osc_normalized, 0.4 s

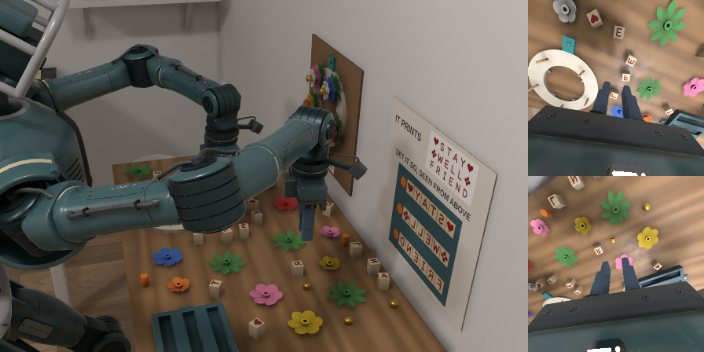R 498 -275 146, -1 0 -100, -36 -93 0, 22. L 434 -27 112, 0 0 -100, -5 -100 0, 22. Base. Camera 28 -1060 753, 39 79 -48, 90 -43 1

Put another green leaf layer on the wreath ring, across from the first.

[0.339, -0.240, -0.345, 0.012, 0.004, -0.263, 0.60, -0.162, -0.490, -0.176, 0.010, 0.004, -0.041, 0.59, 0.000, 0.000, 0.000]
